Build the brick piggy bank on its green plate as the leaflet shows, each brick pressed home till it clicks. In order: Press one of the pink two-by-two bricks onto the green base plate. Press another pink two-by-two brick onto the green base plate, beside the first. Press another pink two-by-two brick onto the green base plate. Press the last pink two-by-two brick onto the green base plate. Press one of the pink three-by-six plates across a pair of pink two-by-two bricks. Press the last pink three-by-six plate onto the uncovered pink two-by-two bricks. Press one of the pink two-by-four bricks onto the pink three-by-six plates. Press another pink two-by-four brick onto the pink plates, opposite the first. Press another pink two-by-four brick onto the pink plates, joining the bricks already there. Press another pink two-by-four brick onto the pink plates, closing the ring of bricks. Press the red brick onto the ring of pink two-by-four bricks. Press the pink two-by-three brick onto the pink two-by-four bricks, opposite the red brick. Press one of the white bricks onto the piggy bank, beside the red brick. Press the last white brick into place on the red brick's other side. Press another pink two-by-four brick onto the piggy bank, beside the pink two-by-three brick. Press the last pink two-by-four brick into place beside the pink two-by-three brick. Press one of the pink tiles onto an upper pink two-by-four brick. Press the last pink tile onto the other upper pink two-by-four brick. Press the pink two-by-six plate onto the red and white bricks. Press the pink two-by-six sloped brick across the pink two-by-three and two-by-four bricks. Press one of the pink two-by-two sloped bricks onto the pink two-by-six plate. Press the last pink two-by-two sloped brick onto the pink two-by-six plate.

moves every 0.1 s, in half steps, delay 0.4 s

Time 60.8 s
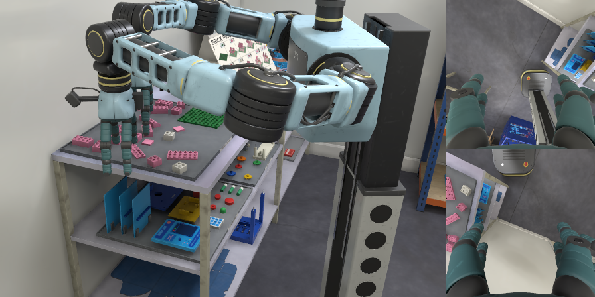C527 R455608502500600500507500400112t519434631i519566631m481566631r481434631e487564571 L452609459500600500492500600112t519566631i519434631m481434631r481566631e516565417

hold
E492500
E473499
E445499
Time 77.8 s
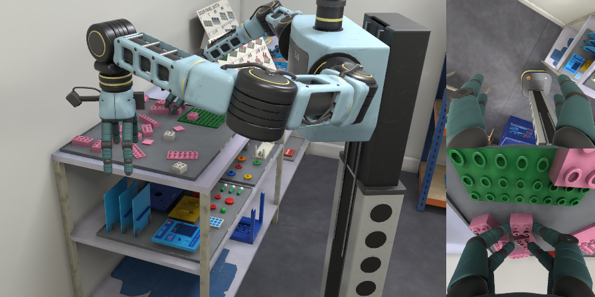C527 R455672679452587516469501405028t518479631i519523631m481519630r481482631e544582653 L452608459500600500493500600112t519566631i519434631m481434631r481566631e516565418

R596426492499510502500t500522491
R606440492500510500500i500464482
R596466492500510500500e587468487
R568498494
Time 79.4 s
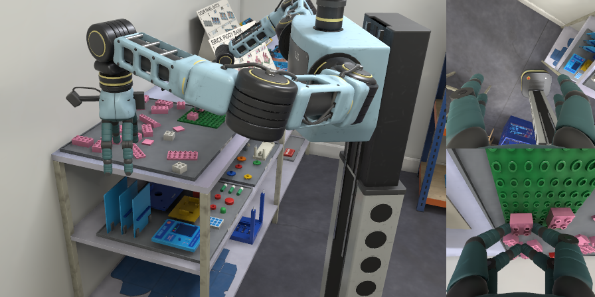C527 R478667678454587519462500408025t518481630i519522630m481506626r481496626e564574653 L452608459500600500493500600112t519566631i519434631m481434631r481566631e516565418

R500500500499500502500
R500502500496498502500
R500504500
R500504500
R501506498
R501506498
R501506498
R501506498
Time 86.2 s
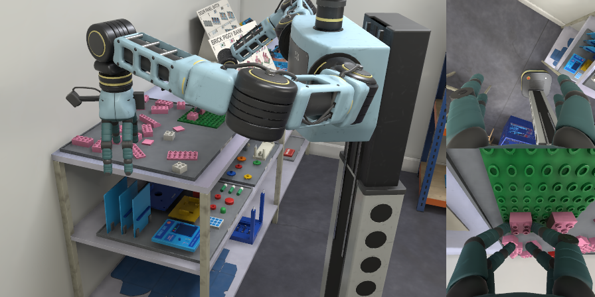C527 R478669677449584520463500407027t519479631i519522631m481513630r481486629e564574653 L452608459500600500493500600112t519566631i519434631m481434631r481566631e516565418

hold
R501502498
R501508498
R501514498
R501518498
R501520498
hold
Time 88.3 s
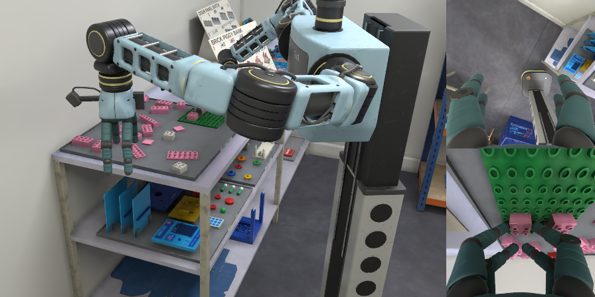C527 R479669677450585519463500407038t518473630i519527631m481513628r481486628e564574653 L452608460500600500493500600112t519566631i519434631m481434631r481566631e516565418

R615504451486494467500
R588512461488496474500
R552516476493498484500m500501500
R526516488
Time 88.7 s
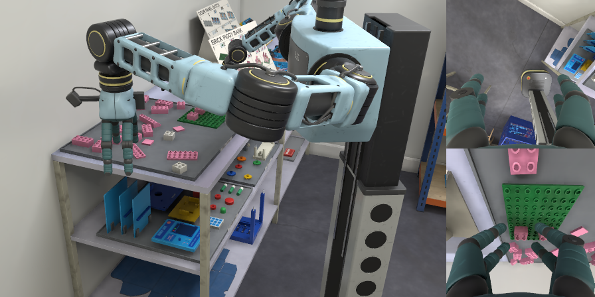C527 R496663670463592515464501407043t518471631i519530631m481527631r481473630e575567649 L453608459500600500493500600112t519566631i519434631m481434631r481566631e516565418

hold
R504504498
hold
hold
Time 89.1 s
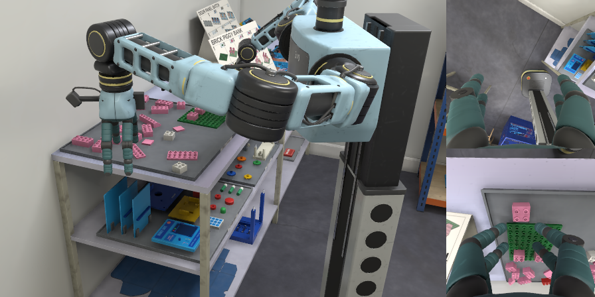C527 R510665664476597508467500406042t518471631i519529631m481528631r481472631e580562646 L452608459500600500493500600112t519566631i519434631m481434631r481566631e516565418

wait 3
R501514498
R503530497
R503538497
R503534497e485518511
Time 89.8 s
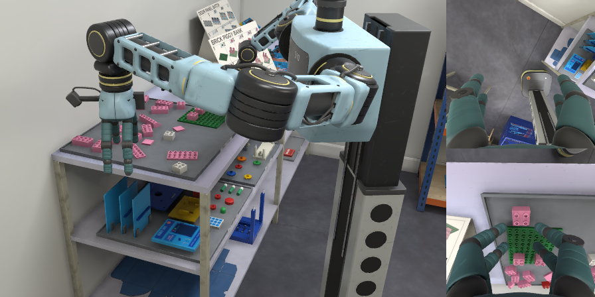C527 R511666664477597508467500406042t518471631i519529631m481529631r481472631e579562646 L452608459500600500493500600112t519566631i519434631m481434631r481566631e516565418

R501522498
hold
hold
hold
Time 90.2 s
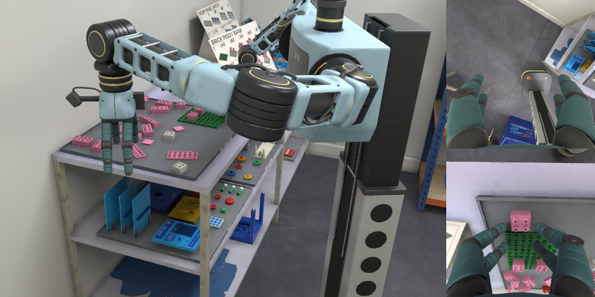C527 R511671664477597508467500406042t518471631i519529631m481529631r481472631e577563647 L452608459500600500493500600112t519566631i519434631m481434631r481566631e516565418

Rt500506500i500495500m500494500r500506500
Rt500512500i500489500m500488500r500512500
R503498500t500512500i500489500m500488500
Rt500506500i500490500m500494500r500505500
Ri500499500
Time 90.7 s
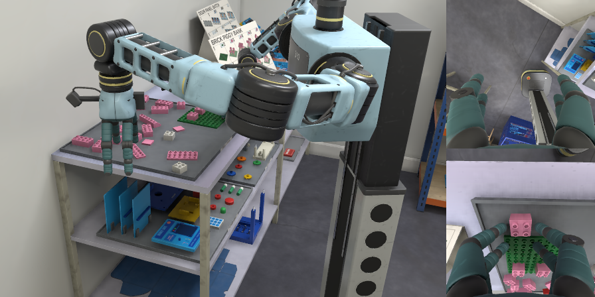C527 R511673664477597508467500406042t518471631i519529631m481529631r481472631e576565648 L452608459500600500493500600112t519566631i519434631m481434631r481566631e516565418

R501496498t500510496i500485495m500488495r500512495
R501484498t500518492i500474489m500477489r500523489
R497468497t500521490i500468485m500473485r500527486
R481460492t501519492m500482490r500518491
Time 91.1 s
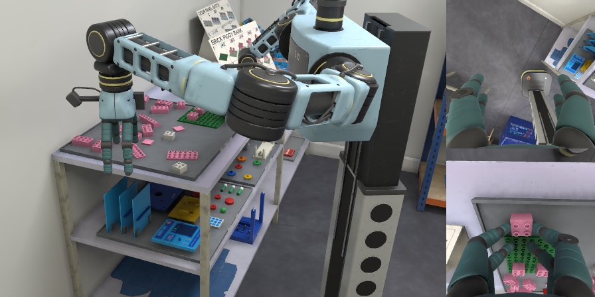C527 R511673664477597508467500406028t518480632i519524632m481518631r481482631e576565648 L452608459500600500493500600112t519566631i519434631m481434631r481566631e516565418

R458458485500502500500t501519492m500486493
R423472477500504500500m500486493
R397484470500506500500
R391496468500506500500
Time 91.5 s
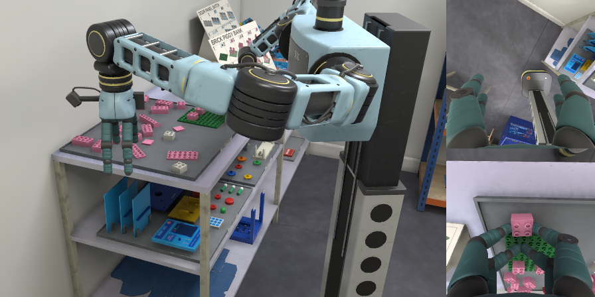C527 R511671664477597508467500406025t518482630i519523632m481505626r481494626e577564647 L452608460500600500493500600112t519566631i519434631m481434631r481566631e516565418

R407500471500506500500e437542522
R439504480t499518493i500470486m500487493r500513493
R468504489500504503500i500470487r500512494
R490506494
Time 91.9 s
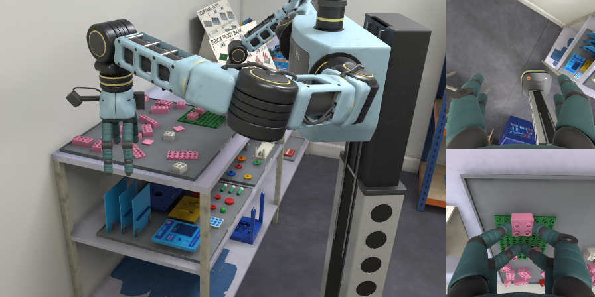C527 R500665661478597508465500406025t519482630i519523631m481505626r481495626e572565649 L453608459500600500493500600112t519566631i519434631m481434631r481566631e516565418

R500508497t500517494m500488494
R501508498
R501506498
Ri501472488m500489494r500511495
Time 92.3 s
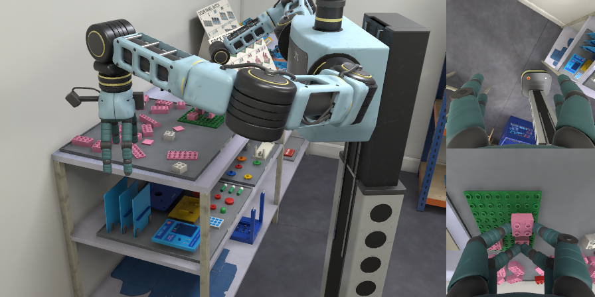C527 R486666657478597509462500408025t518482630i519523632m481505627r481494626e563571653 L452608459500600500493500600112t519566631i519434631m481434631r481566631e516565418

Rt500516494r500510495
Ri501473488
Ri501473489m500490495
Rr500509495
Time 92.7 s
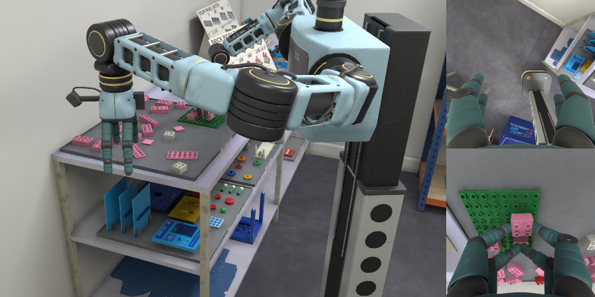C527 R486668657478597509462500408025t518481631i519523631m481506627r481494626e562572653 L452608459500600500493500600112t519566631i519434631m481434631r481566631e516565418

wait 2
R503500503497498500500
R502502504494498500500
R502506504t500515495i501474489m500491495
R502508501496500502500
R503508500499500502500
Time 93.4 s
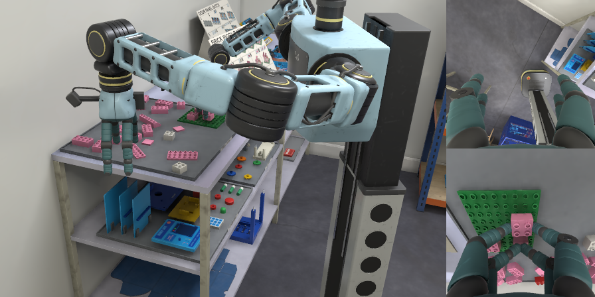C527 R486668657477597509462499408025t518481631i519523631m481506627r481494627e562572653 L452608459500600500493500600112t519566631i519434631m481434631r481566631e516565418

R503508500
R501508498
R501508498r500509496
R501510498
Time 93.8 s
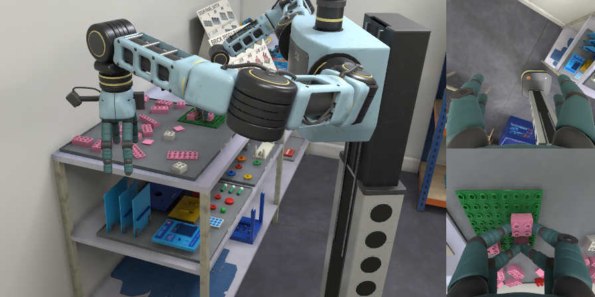C527 R486669658477597506462497407026t518481631i519523631m481506627r481494627e562572653 L452608459500600500493500600112t519566631i519434631m481434631r481566631e516565418

R501514498i501475490
R501518498503500500500i501475490
R501522498
R501520498
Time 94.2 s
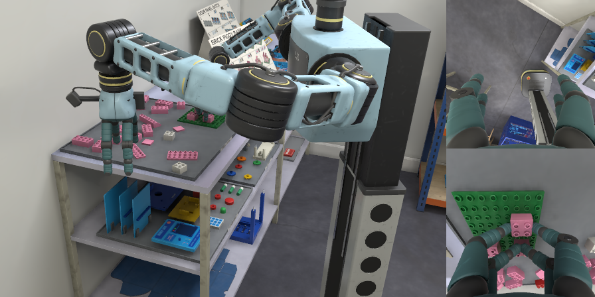C527 R486671657477597506462496407025t518481631i519523631m481506627r481494627e561572653 L452608459500600500493500600112t519566631i519434631m481434631r481566631e516565418

hold
Rt501518494i500475490m500490495r500510495
Rt501519493i500473489m500488494r500511494
Rm500487493r500512493
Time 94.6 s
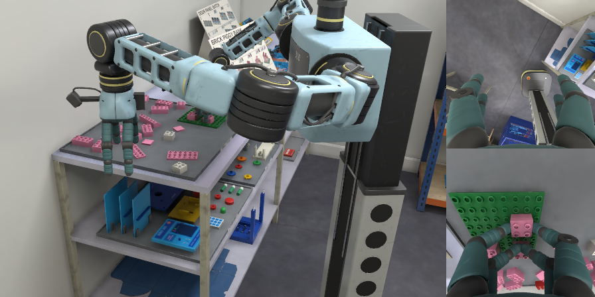C527 R486672657477597507462498407025t518481631i519522631m481506627r481494627e560573653 L453608459500600500493500600112t519566631i519434631m481434631r481566631e516565418

R503514500t500515495i500479492m500490495r500509495
R503508500t500505499i500492498m500497499r500503499
R503500500t500499500i500501500m500501500r500499500
R501498498t500496500i500503500m500503500r500497500
R501496498t500495500i500505500m500505500r500495500
R500482500t500489500i500510500m500517502r500483502
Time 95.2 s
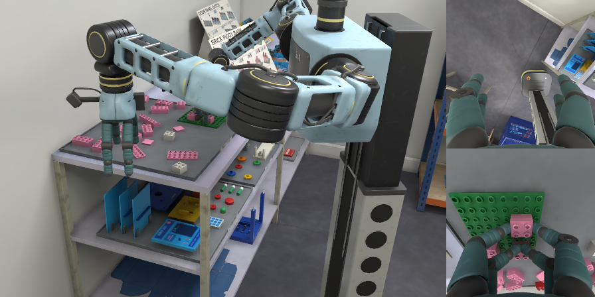C527 R486672657477597507462498407025t518481630i519522631m481505627r481494627e560573653 L453609459500600500493500600112t519566631i519434631m481434631r481566631e516565418

R500466503502502501500t501489500i500507500m500518503r500482503
R491454516502514501500t501495500i500501500m500516503r500484503
R479454534503530503500t500500501
R459466565503554505500m500505501r500495501
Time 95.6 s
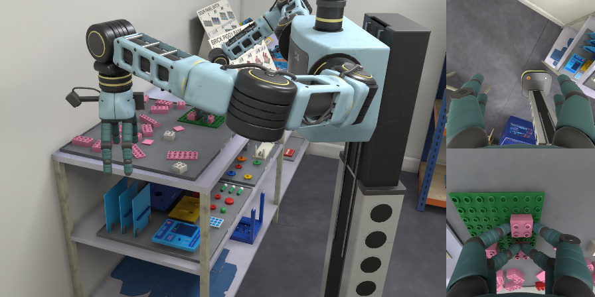C527 R486672657478597507462498407032t518478630i519526631m481508627r481491627e560573653 L452608459500600500493500600112t519566631i519434631m481434631r481566631e516565418

R442482587506576508500r500497501
R430492608509594508500t500501500
R425496617512604508500m500501500
R424496614516604506500
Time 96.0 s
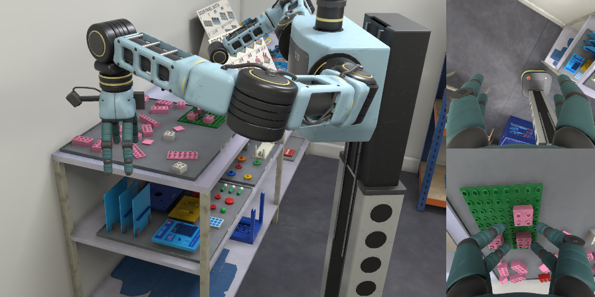C527 R485666660477597509456498410045t519469631i519530631m481526630r481474630e562572653 L453608459500600500493500600112t519566631i519434631m481434631r481566631e516565418

R431500604515598504500
R443504583514580502500
R460508560512560502500
R479510534509536502500
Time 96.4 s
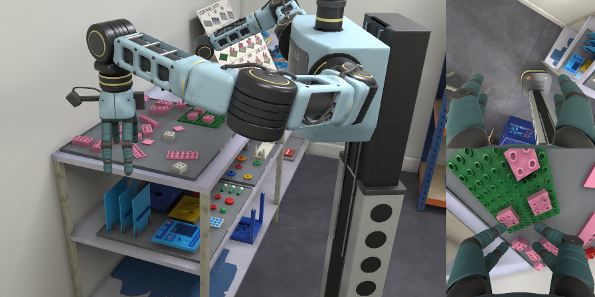C527 R473663677482596523418499442042t518471631i519529631m481528631r481471631e551577654 L452608459500600500493500600112t519566631i519434631m481434631r481566631e516565418

R491508516
hold
hold
hold
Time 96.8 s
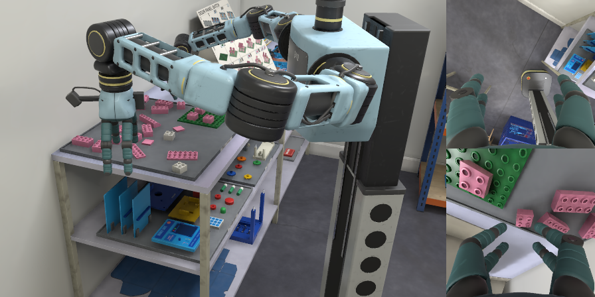C527 R463664693496594535401500489042t518471631i519529631m481528631r481471631e533586651 L452608460500600500493500600112t519566631i519434631m481434631r481566631e516565418

hold
hold
hold
hold
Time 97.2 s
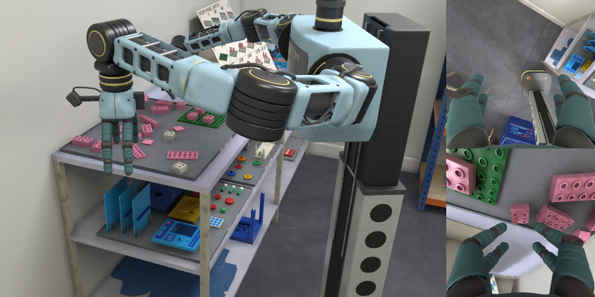C527 R462666696498593537400500496042t518471631i519529631m481528631r481471631e530588650 L453608459500600500493500600112t519566631i519434631m481434631r481566631e516565418

R503512497t500503500i500496500m500497500r500504500
R504528495501502498500t500507498i500490498m500490498r500511498
R504536495t500503499i500496499m500496499r500505499
R503534497t500499500i500501500m500501500r500499500
Rt500497501m500504501
R503508497
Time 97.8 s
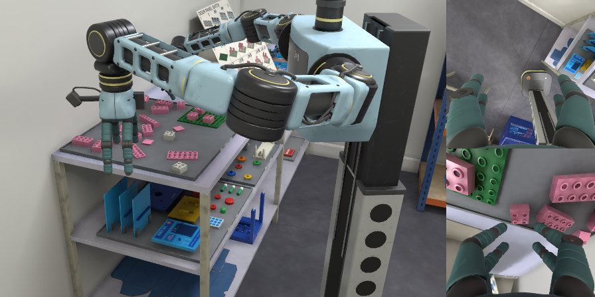C527 R462668696499593537400500497036t518474631i519526631m481526631r481474631e530588649 L452608459500600500493500600112t519566631i519434631m481434631r481566631e516565418

hold
hold
hold
Rt500506500i500495500m500495500r500506500
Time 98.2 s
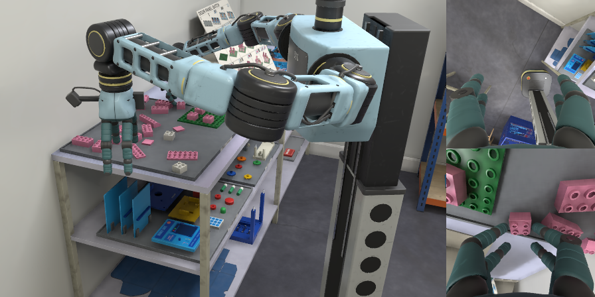C527 R462672695499593538400500497037t518473631i519526631m481526630r481475631e528590649 L452608460500600500493500600112t519566631i519434631m481434631r481566631e516565418

R501498498499498502500t500503500i500497500m500497500r500503500
Rt500509497i500486496m500486496r500514496
Rt500505500i500496500m500496500r500505500
Rt500499501i500501501m500497501
R504494495t500498501m500499502r500501502
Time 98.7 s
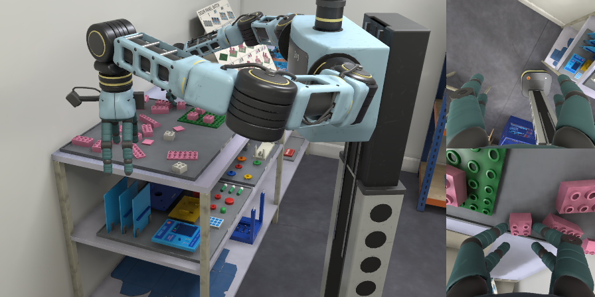C527 R462672695499593538400500497036t518474631i519526631m481526631r481474631e528590649 L452608459500600500493500600112t519566631i519434631m481434631r481566631e516565418

R516480490500506500500t500502499i500498499m500500501r500500501
R534460479500512500500t500512496i500483495m500486495r500514495
R566436462500522500500t500521492i500470487m500474487r500526487
R599426442500534500500t500524490i500465483m500470483r500531482
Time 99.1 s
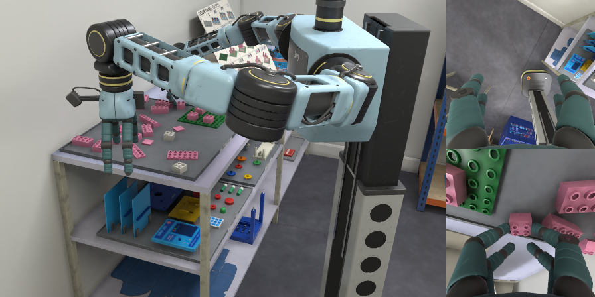C527 R462672695498593537400500496029t518478631i519523631m481518630r481482630e528590649 L452608459500600500493500600112t519566631i519434631m481434631r481566631e516565418

R630438424500544500500t500522491m500479487r500521487
R643460414498548499500t500523490i500465482r500519488e607448512
R632484421498546499500t500522491e590462502
R605500434497538497500
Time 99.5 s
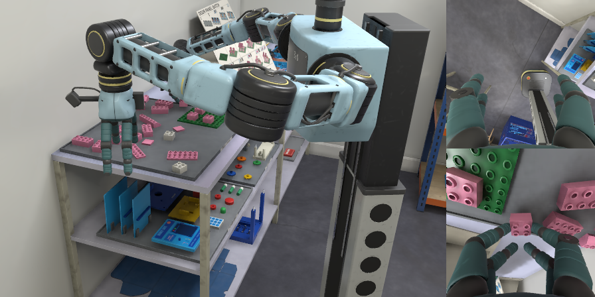C527 R466667692500593537400500502026t518480630i519522631m481508627r481493627e534586651 L452608460500600500493500600112t519566631i519434631m481434631r481566631e516565418

R569516459497526497500
R538526477
R516536490
R507538495
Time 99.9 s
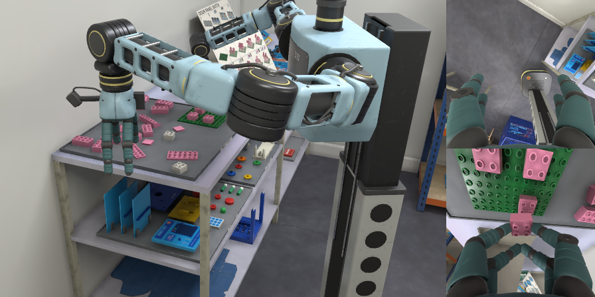C527 R489659679509593537404498527025t518481630i519522631m481506626r481495626e553576654 L453608459500600500493500600112t519566631i519434631m481434631r481566631e516565418

R504530498500502500500
R504520498
R503510497
hold
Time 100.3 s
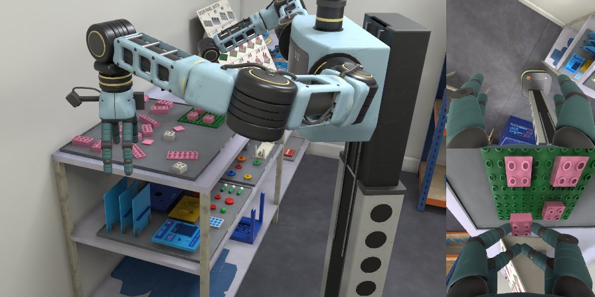C527 R497663674514593535407500537025t518481630i519522631m481506626r481495626e557575654 L452608459500600500493500600112t519566631i519434631m481434631r481566631e516565418

hold
hold
hold
hold
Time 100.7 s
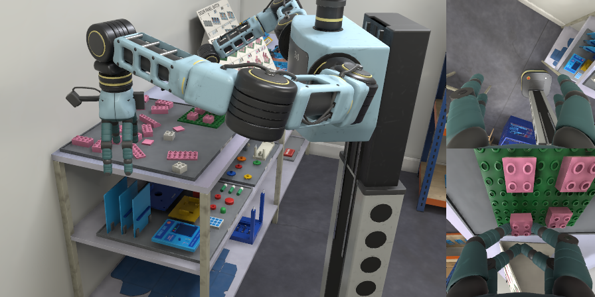C527 R498667674514593534408500538025t518481630i519522631m481506626r481495626e555576654 L452608459500600500493500600112t519566631i519434631m481434631r481566631e516565418

hold
R504500498497498503500
R504502498495498509500
R504504498
R504506498
R504508498
R501508498
R501506498
